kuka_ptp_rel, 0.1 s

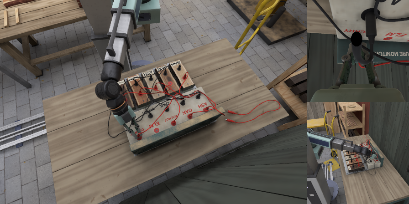R joints 106 82 88 88 39 -54 -62, -43 -745 932, 35 -61 -71, 86 50 0, 11. Torso joints 696. Base. Camera 14 -905 1606, 5 41 -91, 99 -13 -1

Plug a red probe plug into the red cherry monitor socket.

PTP_REL {A1 -0.03, A2 -0.08, A3 0.4, A4 0.4, A5 0.02, A6 0.08, A7 -0.04}
GRIP(0.0)
